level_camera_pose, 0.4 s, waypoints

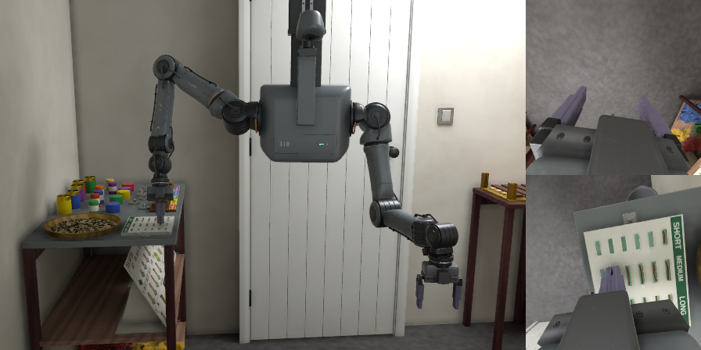R -375 556 1974, 4 94 -34, -99 0 -12, 2. L 515 677 1516, 0 100 0, -100 0 4, 94. Base. Camera 1439, 0 19 98, 100 -1 0
R406639743504594466401500488002 L629669629500600500400500504094 B500500500

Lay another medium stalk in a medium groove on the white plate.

R406640743503594466400500492017
